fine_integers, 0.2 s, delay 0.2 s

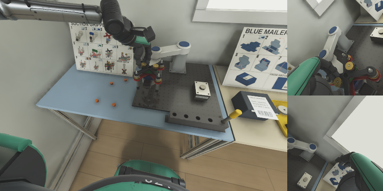R 477 -213 498, 0 -1 -100, 100 0 0, 96, tips 15 -12 123, 21 106 124, 4 106 125, -13 107 122, -28 104 102. L 526 101 193, 0 0 -100, -91 41 0, 28, tips 15 -26 124, 23 -68 125, 6 -69 125, -10 -40 66, -22 -39 60. Base. Head 11 45. Camera 139 16 480, 59 14 -80, 19 -98 -3
47723,-21279,49801,22173,22182,-34,9600,1494,-1203,12306,2112,10564,12424,395,10632,12533,-1255,10668,12163,-2814,10436,10223,52589,10146,19336,-17123,26326,64,2794,1533,-2559,12397,2328,-6838,12524,634,-6867,12505,-989,-4015,6634,-2154,-3913,6011,0,0,0,1939,7837

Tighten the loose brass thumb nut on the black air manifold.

47792,-21293,49773,22176,22184,-37,9600,1492,-1200,12307,2113,10562,12425,393,10631,12533,-1256,10666,12164,-2815,10434,10224,52616,10015,19130,-25539,18165,32,2807,1544,-2518,12404,2326,-6816,12522,636,-6832,12480,-996,-4095,6588,-2134,-3916,6024,3,1,2,1938,7835
